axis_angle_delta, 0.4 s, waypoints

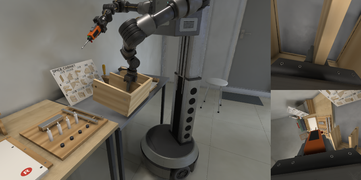R 581 -161 1244, 58 58 -57, -40 -40 -82, 42. L 392 38 865, 16 -15 -98, -69 -72 0, 16. Base. Camera 603 980 1279, -24 -88 -40, -96 28 -3

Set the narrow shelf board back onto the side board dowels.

right position: -0.1 0.0 0.1; rotation: 0.31 -0.93 -0.20 0.2; gripper: 3.2
left position: -0.3 0.1 2.7; rotation: -0.70 -0.71 -0.03 17.3; gripper: 0.0
base: 0.0 0.0 0.0
